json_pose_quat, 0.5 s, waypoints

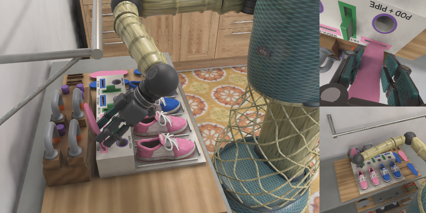R 827 44 146, 67 -24 -70, 33 94 -1, 44. Base. Camera 971 645 721, -37 -69 -63, -88 47 0
{"arm": {"position": [0.827, 0.044, 0.146], "rotation": [0.381, 0.152, 0.909, -0.067], "gripper": 0.044}, "base": [0.000, 0.000, 0.000]}

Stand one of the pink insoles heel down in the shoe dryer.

{"arm": {"position": [0.820, 0.046, 0.140], "rotation": [0.438, 0.147, 0.884, -0.076], "gripper": 0.041}}
